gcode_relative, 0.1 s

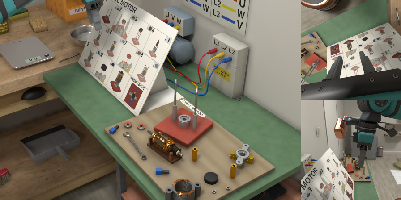R 532 280 267, 14 0 -99, -2 100 0, 45. Camera 175 -961 853, 33 76 -56, 92 -40 0

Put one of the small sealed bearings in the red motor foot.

G91 G1 X1.7 Y-18.9 Z-13.2 A-0.2 B-3.2 C0.2 S44.9
